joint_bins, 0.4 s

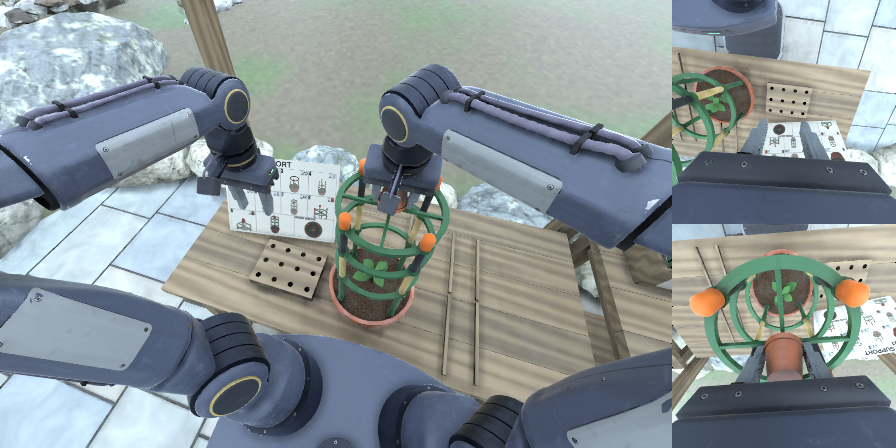R joints -45 21 2 93 -26 73 54, 395 11 513, 25 0 -97, 0 100 0, 52. L joints -36 -7 -28 109 -23 80 13, 330 273 479, 0 0 -100, 0 100 0, 46. Torso joints 576. Base. Camera 42 21 900, 56 16 -81, 28 -96 0

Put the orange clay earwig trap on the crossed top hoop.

129 129 128 132 127 124 129 99 128 128 128 128 128 128 128 106 128 128 128 128
